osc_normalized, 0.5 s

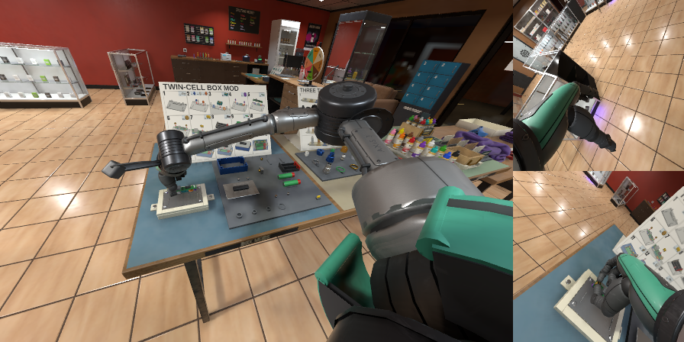R 559 -132 34, 5 0 -100, 99 -11 5, 0, tips 18 35 106, 19 56 108, 6 44 65, -10 41 58, -22 41 53. L 477 359 298, 0 0 -100, -85 -53 0, 96, tips 15 12 123, 21 -106 124, 4 -106 125, -13 -107 122, -28 -104 102. Base. Head -40 30. Camera 131 -59 398, 58 -56 -59, -64 -76 9

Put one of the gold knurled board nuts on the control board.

[0.001, 0.001, -0.008, 0.000, 0.000, 0.000, 0.88, -0.002, -0.050, 0.015, -0.006, 0.047, 0.015, 0.000, 0.000, 0.000, 0.000, 0.000, 0.000, 0.000, 0.000, 0.000, 0.000, 0.000, 0.000, 0.000, 0.000, 0.000, -1.00, 0.000, 0.000, 0.000, 0.000, 0.000, 0.000, 0.000, 0.000, 0.000, 0.000, 0.000, 0.000, 0.000, 0.000, 0.000, 0.000, 0.000, 0.000, 0.000, 0.000]
